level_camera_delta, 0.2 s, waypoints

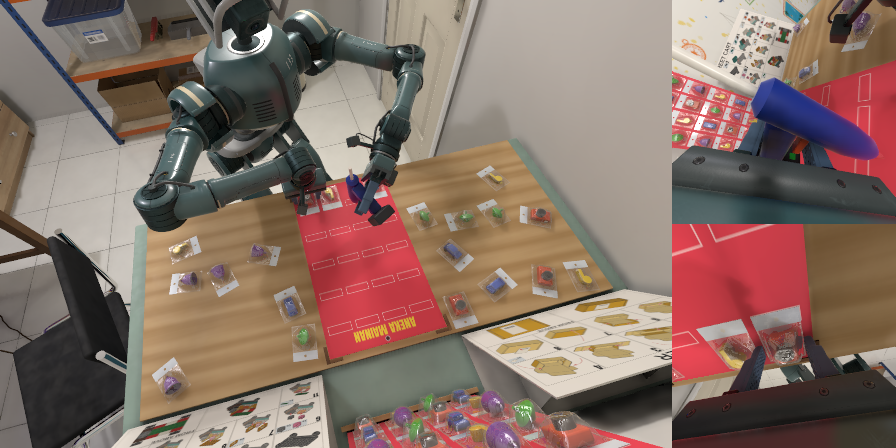R -122 795 568, -5 97 24, -97 1 -25, 54. L 29 668 440, -41 37 -83, -15 87 46, 44. Base. Camera 1661, -4 86 51, 100 5 0

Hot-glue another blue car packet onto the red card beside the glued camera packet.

R498463499500500501501 L500499500500500501497 B500500500
